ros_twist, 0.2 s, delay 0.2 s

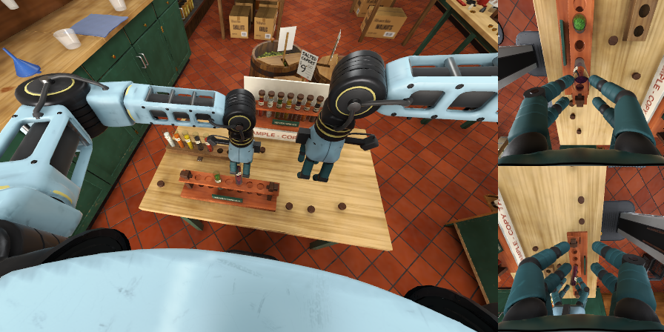R 358 -100 312, 0 0 -100, -100 2 0, 30, tips 19 -23 131, 19 23 131, -19 23 131, -19 -23 131. L 394 73 210, 0 0 -100, 100 0 0, 20, tips 19 19 133, 19 -18 132, -19 -26 131, -19 26 131. Base. Head 9 59. Camera 121 10 686, 50 8 -86, 16 -99 0

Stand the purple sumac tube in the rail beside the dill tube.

right_twist: {linear: {x: 0.000, y: 0.000, z: 0.000}, angular: {x: 0.00, y: 0.00, z: 0.00}}
right_gripper: {position: 0.030}
right_thumb: {thumb_x: 0.000, thumb_y: 0.000, thumb_z: 0.000}
right_index: {index_x: 0.000, index_y: 0.000, index_z: 0.000}
right_middle: {middle_x: 0.000, middle_y: 0.000, middle_z: 0.000}
right_ring: {ring_x: 0.000, ring_y: 0.000, ring_z: 0.000}
left_twist: {linear: {x: 0.000, y: -0.001, z: -0.041}, angular: {x: 0.00, y: 0.00, z: 0.00}}
left_gripper: {position: 0.006}
left_thumb: {thumb_x: 0.000, thumb_y: 0.000, thumb_z: 0.000}
left_index: {index_x: 0.000, index_y: 0.000, index_z: 0.000}
left_middle: {middle_x: 0.000, middle_y: 0.000, middle_z: 0.000}
left_ring: {ring_x: 0.000, ring_y: 0.000, ring_z: 0.000}
cmd_vel: {linear: {x: 0.000, y: 0.000}, angular: {z: 0.00}}
head: {pan: 0.00, tilt: 0.00}
